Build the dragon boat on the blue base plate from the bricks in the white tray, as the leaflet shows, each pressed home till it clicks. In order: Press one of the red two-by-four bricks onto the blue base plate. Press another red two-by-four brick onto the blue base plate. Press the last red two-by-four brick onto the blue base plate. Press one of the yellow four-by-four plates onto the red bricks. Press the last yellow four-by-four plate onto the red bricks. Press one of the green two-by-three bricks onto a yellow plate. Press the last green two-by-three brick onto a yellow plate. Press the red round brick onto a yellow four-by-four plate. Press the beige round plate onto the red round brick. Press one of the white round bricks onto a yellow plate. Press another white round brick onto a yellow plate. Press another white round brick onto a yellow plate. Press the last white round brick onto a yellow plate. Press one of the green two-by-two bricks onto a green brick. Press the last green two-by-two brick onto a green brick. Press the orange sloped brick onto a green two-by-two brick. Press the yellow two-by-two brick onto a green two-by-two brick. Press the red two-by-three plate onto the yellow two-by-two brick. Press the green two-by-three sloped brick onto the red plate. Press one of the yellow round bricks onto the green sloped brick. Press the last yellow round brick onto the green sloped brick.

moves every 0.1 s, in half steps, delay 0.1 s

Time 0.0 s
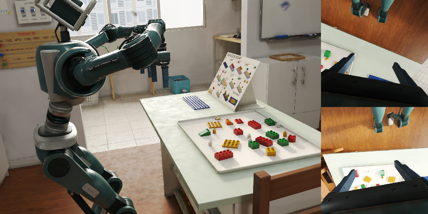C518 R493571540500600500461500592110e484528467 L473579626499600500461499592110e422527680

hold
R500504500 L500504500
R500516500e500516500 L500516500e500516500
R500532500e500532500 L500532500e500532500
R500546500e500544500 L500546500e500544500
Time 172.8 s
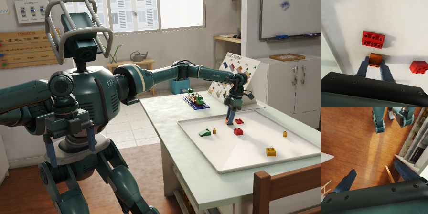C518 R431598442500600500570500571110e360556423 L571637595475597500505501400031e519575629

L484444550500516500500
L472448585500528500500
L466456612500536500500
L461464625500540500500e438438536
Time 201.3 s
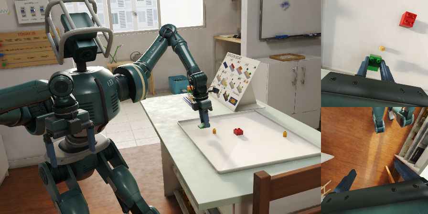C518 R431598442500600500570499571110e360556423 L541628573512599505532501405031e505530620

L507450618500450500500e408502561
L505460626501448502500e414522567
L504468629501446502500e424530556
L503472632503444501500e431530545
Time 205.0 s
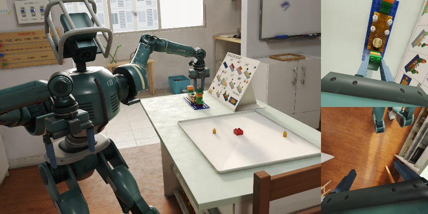C518 R431598442500600500570499571110e360556423 L544616672497599512598500522035e476541644

hold
hold
hold
L501500502
hold
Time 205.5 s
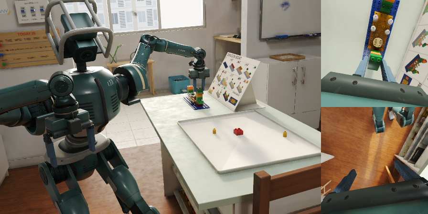C518 R431598442500600500570500571110e360556423 L544615672497599512598501522036e476541644

hold
L502476499
L502456499
L500462500e488508507
Le485534521
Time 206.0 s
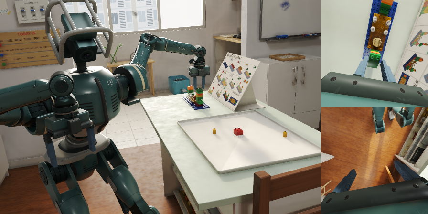C518 R431598442500600500570500571110e360556423 L544611672497599512598501522036e476540643

Le487546524
Le490548522
Le492550521
Le494548518
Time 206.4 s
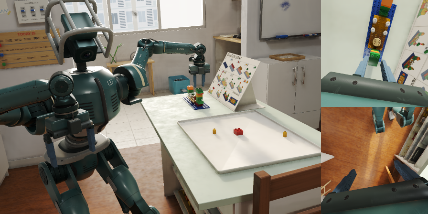C518 R431598442500600500570499571110e360556423 L544609672497599512598501522036e473551649

Le496552516
L502500499500500500488e499554514
L518492475503508501500e513532506
L539480441505520501500e528508497
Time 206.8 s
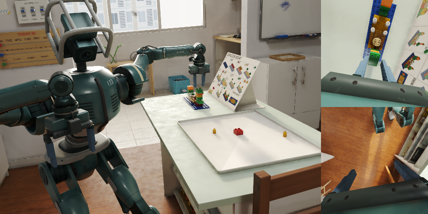C518 R431598442500600500570499571110e360556423 L544609671497599512598500522029e473560651

L556478412505530501500e546496491
L566488397505534501500e555498487
L571500391505536501500e567502483
L572504388507536500500e574508478
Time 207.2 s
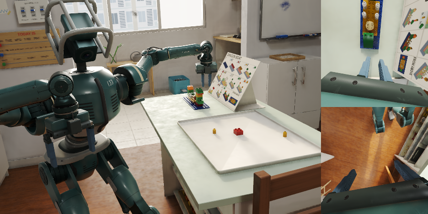C518 R431598442500600500570500571110e360556423 L557606652499599516600501500024e485560648

L573504390506536499500e576516475
L573506390506538499500e583524468
L573508390506538499500
L572510388505536497500
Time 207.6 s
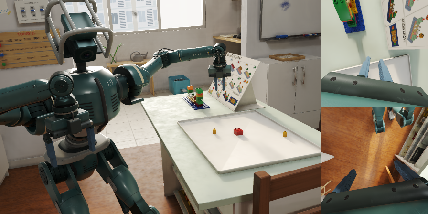C518 R431598442500600500570500571110e360556423 L570606632504598520597501476024e497563644

L574510387505536497500
L572512392505536497500
L574514391505536497500
L575514389504536495500
